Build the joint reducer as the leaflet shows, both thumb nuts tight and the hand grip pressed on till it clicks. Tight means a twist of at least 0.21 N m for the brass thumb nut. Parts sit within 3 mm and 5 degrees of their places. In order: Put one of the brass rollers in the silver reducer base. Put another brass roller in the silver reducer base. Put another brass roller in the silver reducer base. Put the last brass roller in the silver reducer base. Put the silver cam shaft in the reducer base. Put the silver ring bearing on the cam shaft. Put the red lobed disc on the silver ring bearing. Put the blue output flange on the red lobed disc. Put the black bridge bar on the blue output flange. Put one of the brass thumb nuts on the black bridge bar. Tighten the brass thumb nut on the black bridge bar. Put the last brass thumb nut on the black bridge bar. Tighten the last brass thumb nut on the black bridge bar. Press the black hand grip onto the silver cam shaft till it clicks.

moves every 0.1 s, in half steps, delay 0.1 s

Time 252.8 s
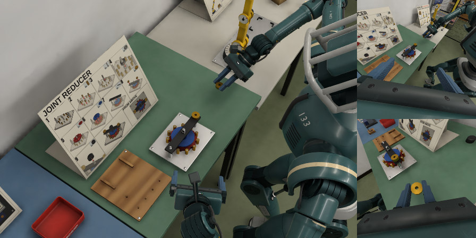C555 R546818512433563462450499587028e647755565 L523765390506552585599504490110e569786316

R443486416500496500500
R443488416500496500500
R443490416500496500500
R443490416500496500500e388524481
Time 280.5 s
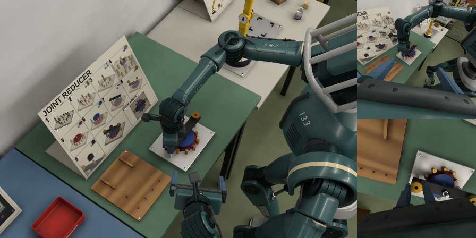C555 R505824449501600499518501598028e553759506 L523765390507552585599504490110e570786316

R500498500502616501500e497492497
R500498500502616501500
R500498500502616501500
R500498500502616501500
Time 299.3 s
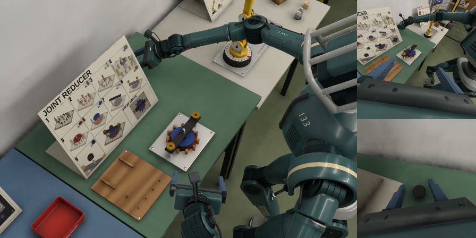C555 R463830552417555505506499600060e581779546 L523765390507552585599504490110e569786316

Re509532491
R499500497e507532488
Re506530487
Re505530485
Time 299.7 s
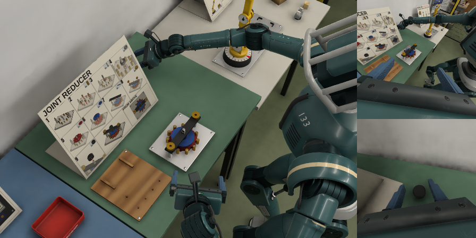C555 R463830552417555505506499600060e583786544 L523765390507552585599504490110e569786316

Re504530482
Re503526484
hold
hold
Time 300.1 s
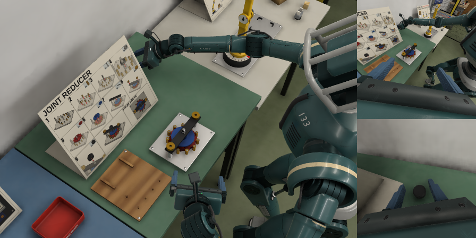C555 R464830552417555505506499600060e584792541 L523765390506552585599504490110e569786316

hold
R499502502499500502491
R499506502
R500510500500500500500
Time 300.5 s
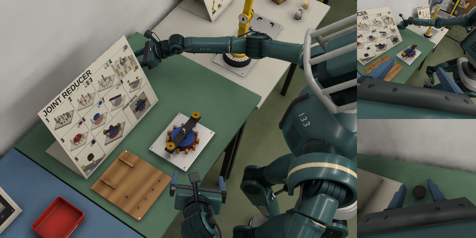C555 R463831552416554505506500600051e584792541 L523765390507552585599504490110e569786316

R500512500
R500512500
R497512501
R497510501
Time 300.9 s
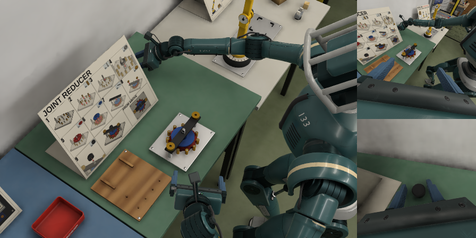C555 R463833552416555505506500600051e583793540 L523765390506552585599504490110e569786316

R498510499
R500510500
R499512502
R499510502
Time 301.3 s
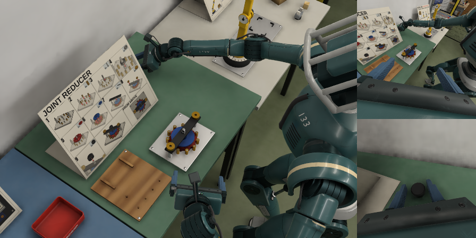C555 R463835552416555505506499600051e582793539 L523765390506552585599504490110e569786316

R500510500
R500510500
R500508500
R498506499
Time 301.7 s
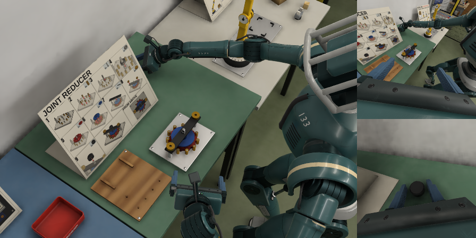C555 R463838553416555505506499600051e582794538 L523765390506552585599504490110e569786316

R500506500
R500506500
R500508500
R500508500
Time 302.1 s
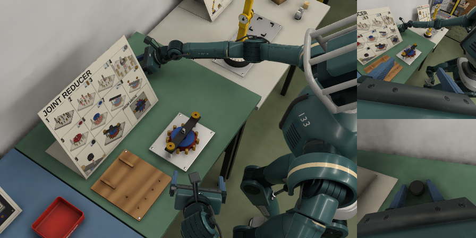C555 R463839553416554505506500600051e581794537 L523765390506552585599504490110e569786316

R500500500
hold
hold
hold
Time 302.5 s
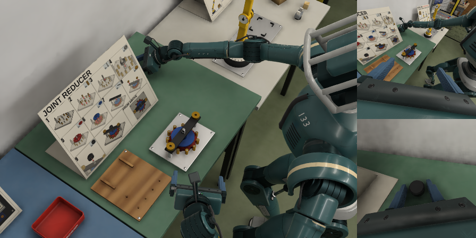C555 R463839553416555505506500600051e581794537 L523765390507552585599504490110e569786316

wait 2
R500496500
R500492500500500500460
R499494502500500500460
R499498502500500500460
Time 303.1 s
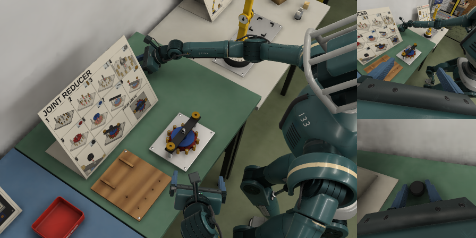C555 R463838553416555505506500600040e582794538 L523765390507552585599504490110e569786316

R500500500500500500462
hold
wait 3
R503474497500498500500
R510448491500494500500
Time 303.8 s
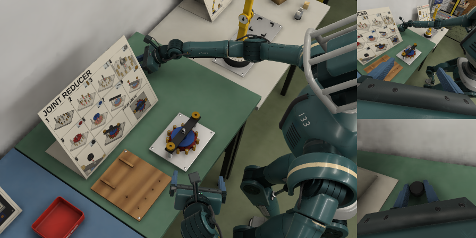C555 R463838553416555505506500600037e582794538 L523765390507552585599504490110e569786316

R528436482500488500500
R548440466500484500500
R568454456498482499500
R582468444498480499500
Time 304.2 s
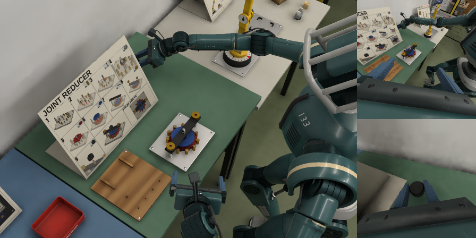C555 R469825548416555499498499600037e590792546 L523765390507552585599504490110e569786316

R587478438500478500500
R585482432500478500500
R579484426498480499500
R574484421498480499500
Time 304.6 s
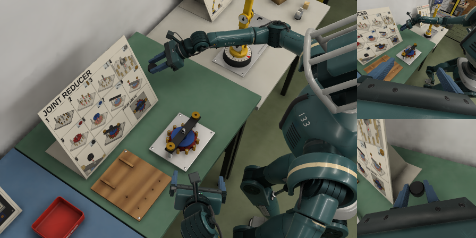C555 R487819535417555487483499599037e606790555 L523765390507552585599504490110e569786316

R569484414498478499500
R562482409498478499500
R554482403498478499500
R546482400500480500500e500500500
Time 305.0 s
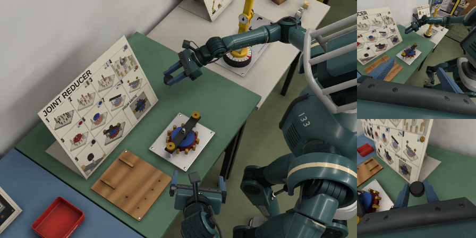C555 R502816517421555474468499595037e615788559 L523765390507552585599504490110e569786316

R539484397500480500500
R531482396497480501500
R525482395497478501500
R518482394500478500500
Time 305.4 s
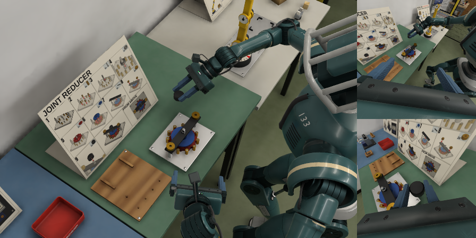C555 R511812494425555462454500589037e613790557 L523765390507552585599504490110e569786316

R515486397500480500500
R512494405500482500500
R507508424500486500500
R506522446500492500500
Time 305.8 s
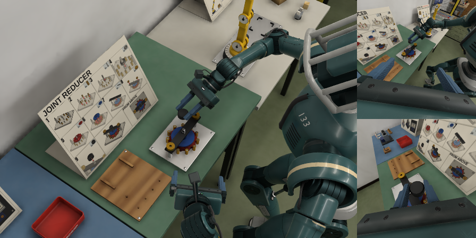C555 R514809472432555451441499581037e603797550 L523765390507552585599504490110e569786316

R503530473500496500500
R501532492e506508496
R501520498e505500502
Re503500503
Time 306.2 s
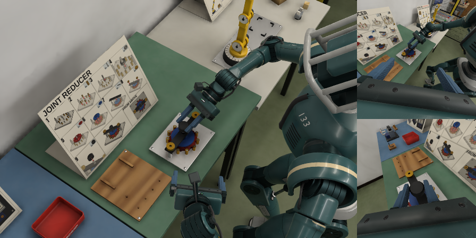C555 R515815464434555449438499579037e601801546 L523765390507552585599504490110e569786316

hold
R499500502
hold
hold
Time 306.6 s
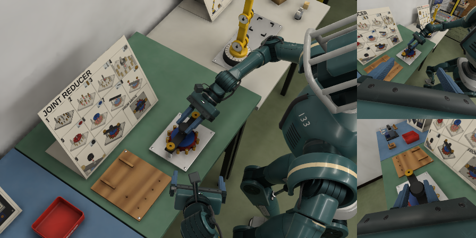C555 R515816464434555449438499579037e602801546 L523765390507552585599504490110e569786316

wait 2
R499502502
R499506502
R500508500
R500508500
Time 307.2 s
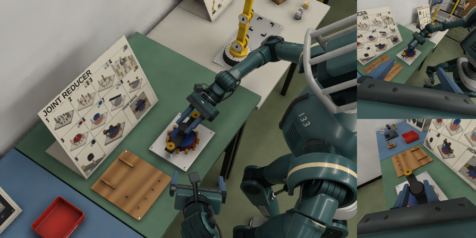C555 R514817465434555449438499579037e602801546 L523765390506552585599504490110e569786316

R500510500
R500510500
R500510500
R500508500
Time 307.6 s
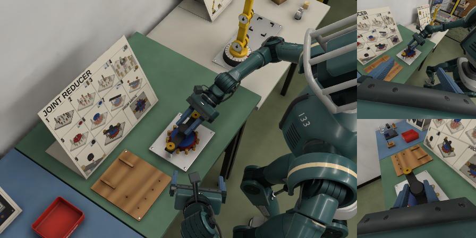C555 R514819465434555449438499579037e602801546 L523765390507552585599504490110e569786316

R500508500
R500510500
R500514500
R498514499
